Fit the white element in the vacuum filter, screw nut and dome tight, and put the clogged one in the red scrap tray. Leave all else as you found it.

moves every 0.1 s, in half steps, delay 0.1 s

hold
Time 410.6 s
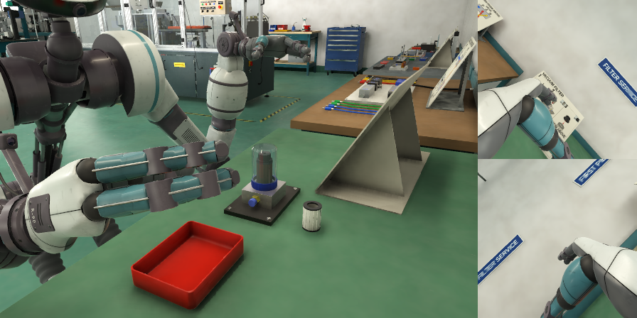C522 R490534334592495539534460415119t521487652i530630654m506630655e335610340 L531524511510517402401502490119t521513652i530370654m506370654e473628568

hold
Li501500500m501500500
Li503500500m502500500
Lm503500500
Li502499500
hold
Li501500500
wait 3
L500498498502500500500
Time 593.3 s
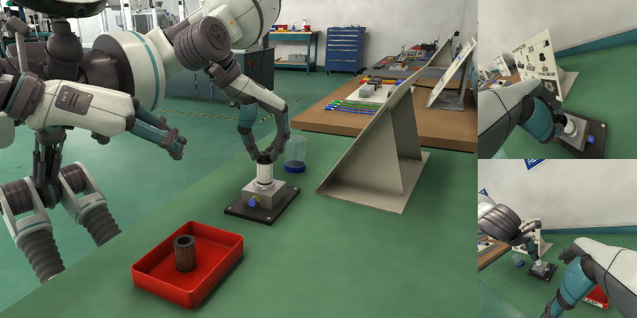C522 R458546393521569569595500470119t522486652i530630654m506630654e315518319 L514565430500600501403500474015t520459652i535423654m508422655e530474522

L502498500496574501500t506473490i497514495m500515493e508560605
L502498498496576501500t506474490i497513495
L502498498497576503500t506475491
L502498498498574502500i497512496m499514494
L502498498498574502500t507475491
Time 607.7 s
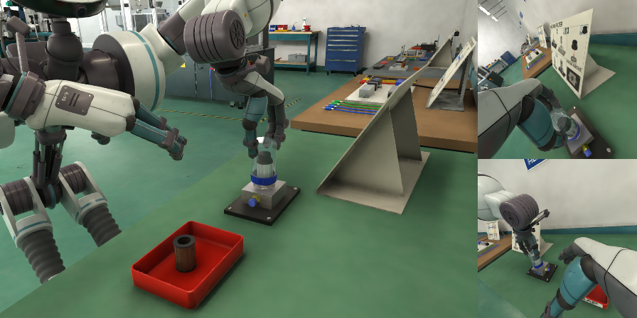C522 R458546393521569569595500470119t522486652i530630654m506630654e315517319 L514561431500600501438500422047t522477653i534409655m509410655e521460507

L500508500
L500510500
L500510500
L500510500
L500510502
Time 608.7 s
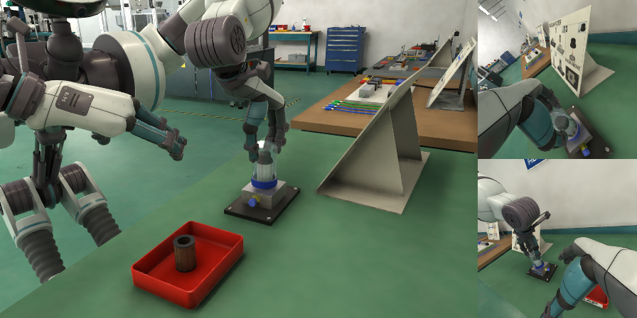C522 R458546393521569569595500470119t522486652i530630654m506630654e315518319 L514563430500600501437500422047t523477653i534408655m509410655e521461506

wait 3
L498504502
L498508502
L498512502
L498514502
L500500500
hold
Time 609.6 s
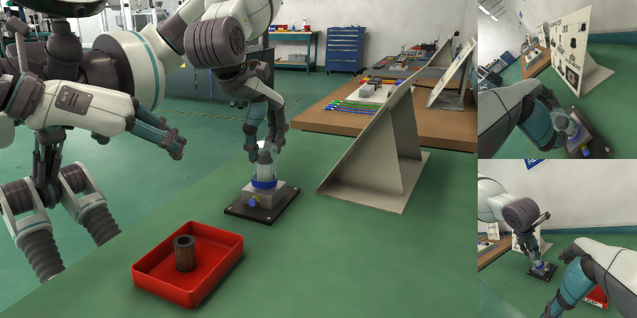C522 R458546393521569569595500470119t522486652i530630654m506630654e315517319 L514564430500600501438500422047t523477653i534408655m509411654e521461506

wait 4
L498502502
hold
hold
L498500502
L500498500
L500500500
L500502500
hold
L500504502
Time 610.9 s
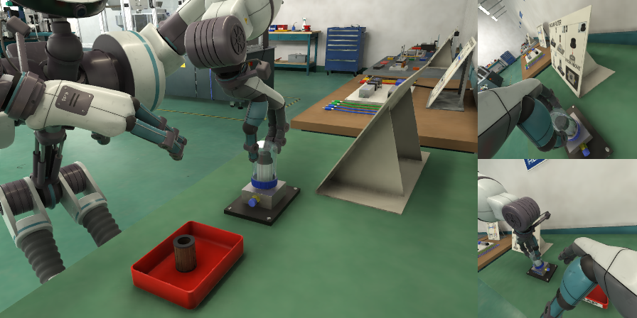C522 R458546393521569569595500470119t522486652i530630654m506630654e315517319 L515564430500600501438500422047t522477653i534409655m508411654e521460506

L500504500
L500502500
L500500498
hold
L498498500
L496498501
hold
L500500500
L500502500
L500504500
L500506500
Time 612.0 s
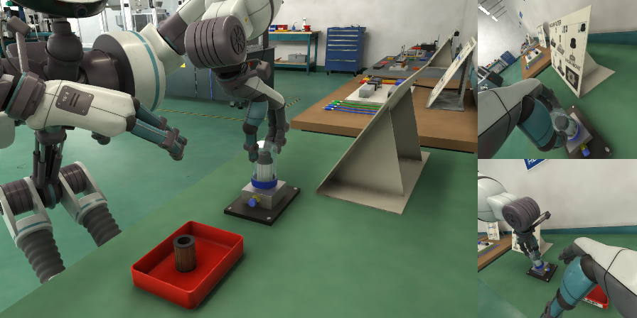C522 R459546393521569569595500470119t522486652i530630654m506630654e315517319 L515564430500600501438500422047t522477653i534408655m508410655e521460506

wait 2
L498504502
L499502504
hold
L500498502
L500500502
L500502502
hold
L500504500
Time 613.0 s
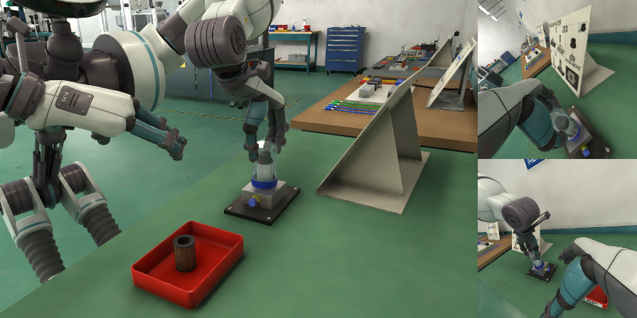C522 R458546393521569569595500470119t522486652i530630654m506630654e315517319 L515564430500600501438500422047t522477653i534409655m508411654e521460506

L500506500
L500504502t499487498m501505498
L503504503
L502500502
hold
L500502500
L500504500
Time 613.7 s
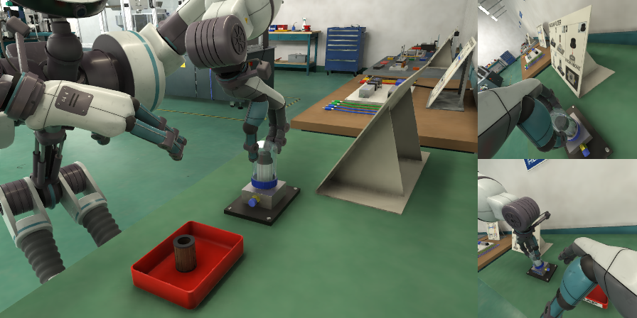C522 R458546393521569569595500470119t522486652i530630654m506630654e315518319 L515564430500600501438500422047t521477653i534409655m509411654e521460506

hold
L502506502
hold
L502502498
L500502500
hold
Lt502487499i499506499
hold
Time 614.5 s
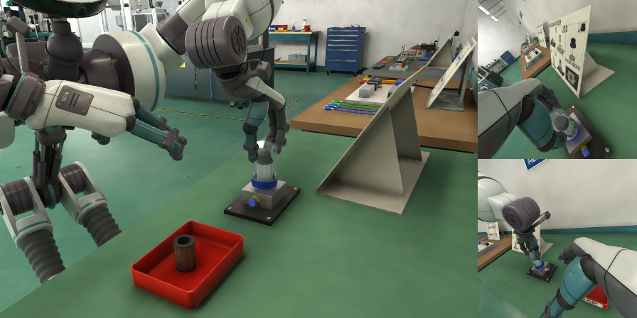C522 R458546393521569569595500470119t522486652i530630654m506630654e315517319 L515564430500600501438500422047t520477653i534409655m509410654e521460506

hold
hold
L499500496
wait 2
L498498498
Lt503488498
L498502500
hold
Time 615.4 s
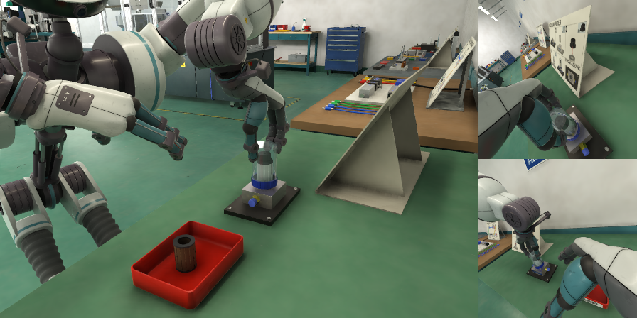C522 R459546393521569569595500470119t522486652i530630654m506630654e315517319 L514564430500600501438500422047t521476653i534408655m509409654e521460505

L500504500
L500506498
hold
L500504500
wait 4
L498500500
L496500499
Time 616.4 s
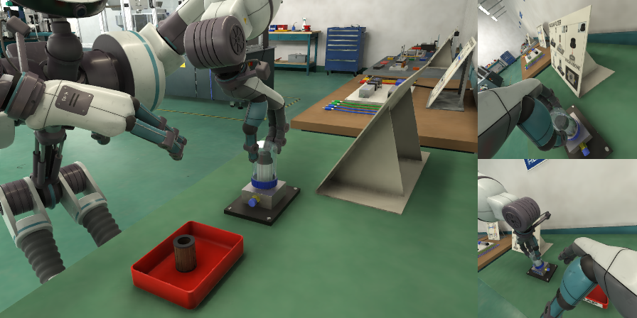C522 R458546393521569569595500470119t522486652i530630654m506630654e315517319 L514564430500600501437500422047t522476653i534408655m509409654e521459505

L496500501
L498498502
Li498509499
L500500500
L498502500
L500504500
hold
L498506500
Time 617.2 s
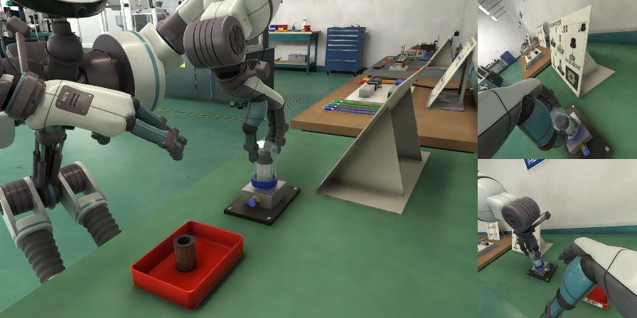C522 R458546393521569569595500470119t522486652i530630654m506630654e315517319 L514564430500600501437500422047t523476653i534408655m509410654e520459505

hold
L498504500
L500504502
hold
L500502500
L498500502
L497500505
L497500507
L501496504
L500498502t498488498
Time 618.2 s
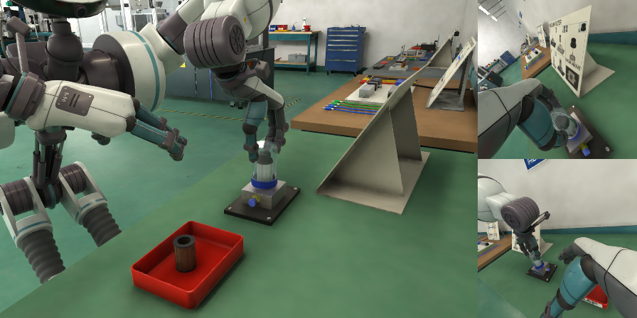C522 R459546393521569569595500470119t522486652i530630654m506630654e315517319 L514564431500600501437500422047t524477653i534408655m509410654e520459506

L500500500
L500502500
L500504500
L500506502
L498504502
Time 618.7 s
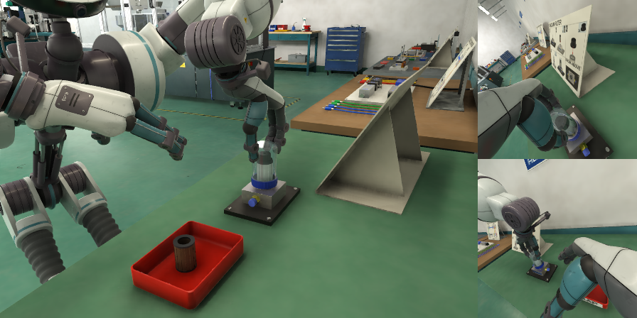C522 R459546393521569569595500470119t522486652i530630654m506630654e315517319 L514564430500600501438500422047t523477653i534409655m509411654e520459506

L499502504
L501500504
L502500502
L502502502
L502504502
hold
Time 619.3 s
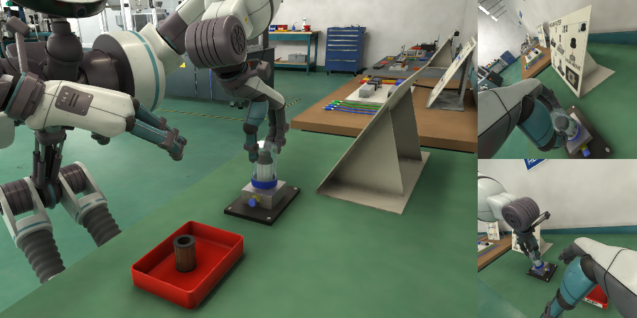C522 R458546393521569569595500470119t522486652i530630654m506630654e315517319 L515564431500600501438500422047t522477653i534409655m509411654e520459506

L500504500
L502504502
L503502503
L502500502i499506499m500504499
L502502500
hold
L502504500
L502504502
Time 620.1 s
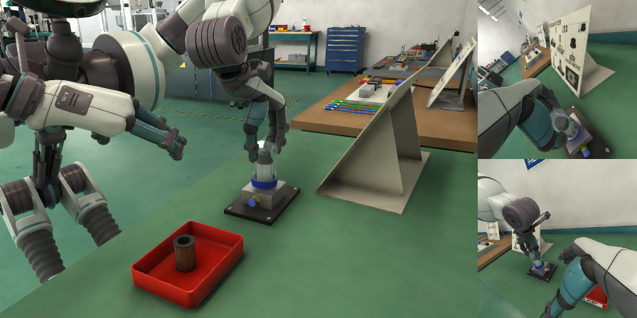C522 R458546393521569569595500470119t522486652i530630654m506630654e315517319 L515564430500600501438500422047t521478653i534410655m509411654e520459506

L504502501
L502500500
L502502500
Lt502486498
L500504500
hold
L502504500
L505502497
hold
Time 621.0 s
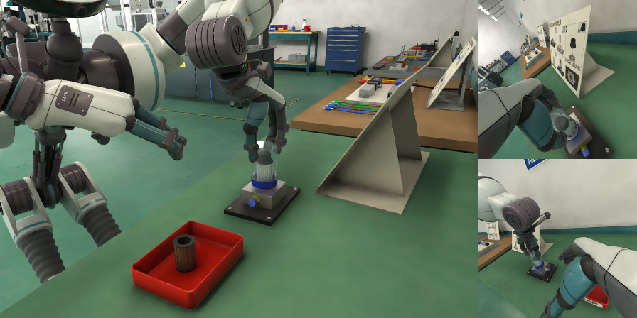C522 R458546393521569569595500470119t522486652i530630654m506630654e315517319 L515564430500600501438500422047t521478653i534409655m509411654e520459506

L504500499
L503498497
L503500495
L501500496t504486498
L500502498
L500504498
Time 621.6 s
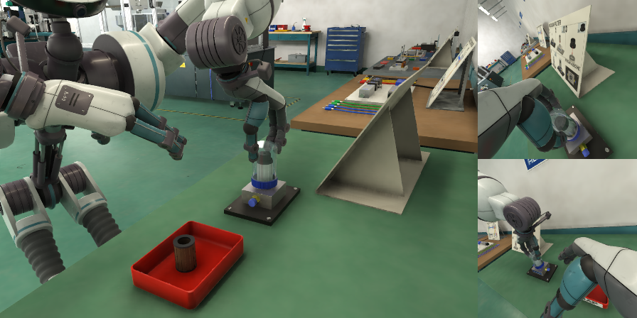C522 R458546393521569569595500470119t522486652i530630654m506630654e315517319 L515564430500600501438501422047t520477653i534409655m509410654e520459505

L502504498
L503504495
L503502493
L501500496
L500500500
L500502500
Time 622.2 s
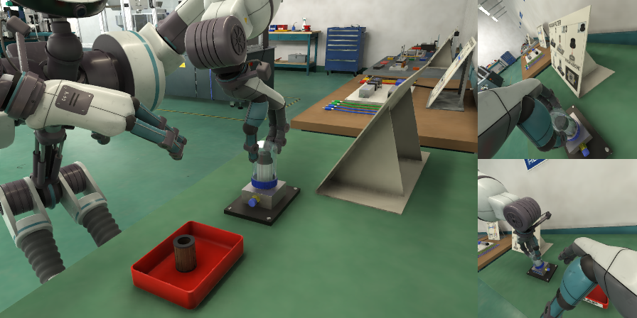C522 R458546393521569569595500470119t522486652i530630654m506630654e315517319 L515564430500600501438501422047t521476653i534408655m509410654e520459505

hold
L502504498
hold
L499502496
L499500496
L500502498
hold
L500504500
hold
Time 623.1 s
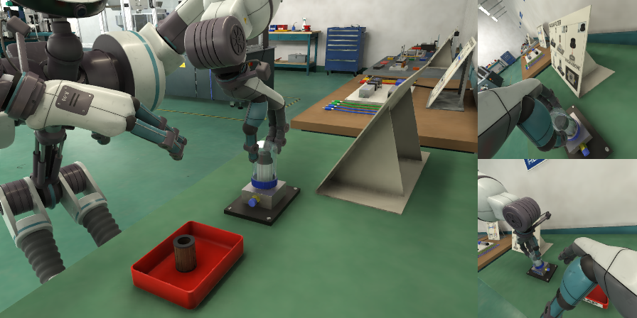C522 R458546393521569569595500470119t522486652i530630654m506630654e315517319 L515564430500600501437501422047t522476653i534408655m509409654e520458505

L500502498
L499500494
L497500495
L497500495
L497498497
L500498498
L500500500
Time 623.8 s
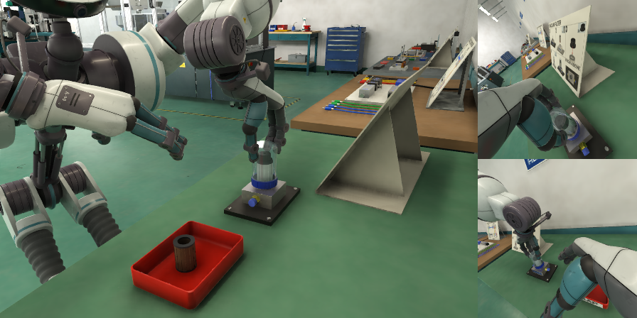C522 R459546393521569569595500470119t522486652i530630654m506630654e315517319 L514564430500600501438501422047t522475653i534407655m509409654e519458504

L500502500
L500504498
hold
L498504498
L498504500
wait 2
L500504500
L500502500
L496500501
L494500499
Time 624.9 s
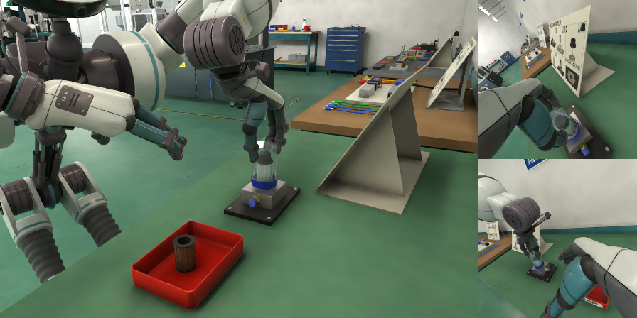C522 R458546393521569569595500470119t522486652i530630654m506630654e315517319 L514564430500600501437501422047t523475653i534407655m509409654e519458505

L496498499t500489498i498509498
L496496501
L497498503
L497500503
L498502502
hold
L498504502
hold
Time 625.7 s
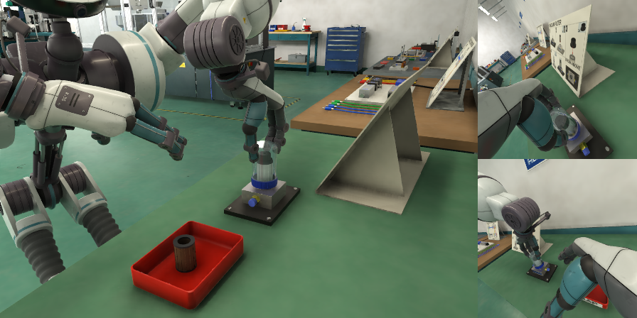C522 R459546393521569569595500470119t522486652i530630654m506630654e315517319 L514564430500600501437500422047t524476653i534408654m509410654e519458505

L494502501
L495500505t498488498i499509499
L499500504
L500502502
L500504502
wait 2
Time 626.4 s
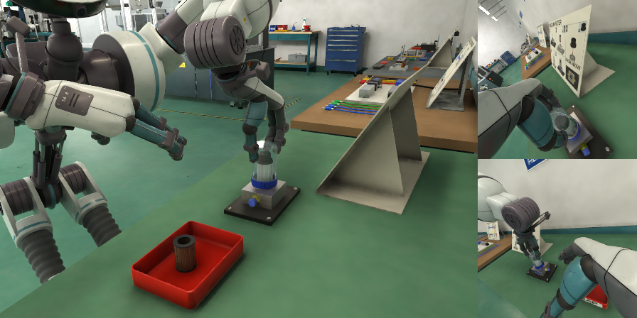C522 R458546393521569569595500470119t522486652i530630654m506630654e315517319 L514564430500600501438500422047t523477653i534408655m509410654e519458505

L498504502500516500500t498486498e526532517
L500506502498536500500t498485498e536546533
L502506502498568500500m500506499
L500506502498596500500e518530584
L498506502498612500500
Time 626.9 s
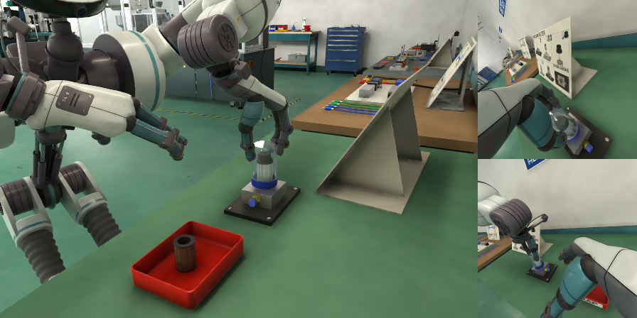C522 R459546393521569569595500470119t522486652i530630654m506630654e315517319 L515564430500600501415500447047t521476653i534409655m509410654e524463511

L500506502498614502500
L502506502498610502500e519580645
L500506502497606503500
L500506502497602503500
L500504502497596503500t502486498
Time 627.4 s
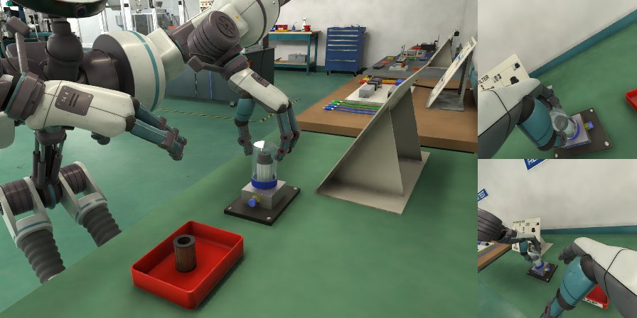C522 R458546393521569569595500470119t522486652i530630654m506630654e315518319 L515564430500600502408500539046t521476653i534408655m509409654e528478543

L500504502497592503500
L500504500497586503500
L500504500497582503500e494578567
L500504500497578503500
L500504500498576502500
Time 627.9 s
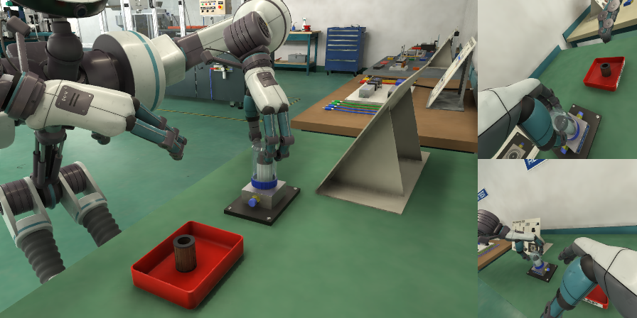C522 R459546393521569569595500470119t522486652i530630654m506630654e315517319 L516564430501600501461500592046t521476653i534408655m509409654e526499566

L500502500498574502500
L500502500499574504500e509524496
L500502500499574504500
L500502500498574502500
L498502498500576502500
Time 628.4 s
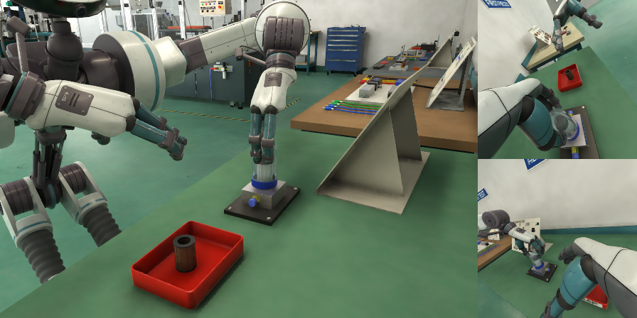C522 R459546393521569569595500470119t522486652i530630654m506630654e315517319 L516564430501600500525500597047t521476653i534408655m509409654e528506568

L498502498500582502500
L500502498500586502500t503487498
L500502500500576502500t501494499i500504499m500503499
L500502500500556502500t499500500i500499500m500499500e522496442
L500502500502532502500t499500500
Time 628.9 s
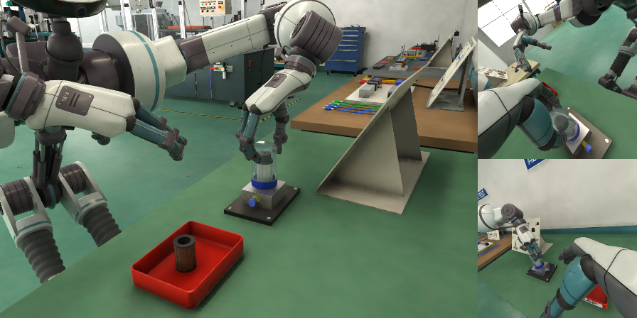C522 R459546393521569569595500470119t522486652i530630654m506630654e315517319 L516564430500600499581500559047t521476653i534408655m509409654e534504555

L500502500502510502500t500501500i500499500m500499500
L500502502502480500500i500499500m500499500
L500502502502450500500t500502500i500498500m500498500
L498500502500430500500t500505500i500494500m500494500
L498498502500422500500
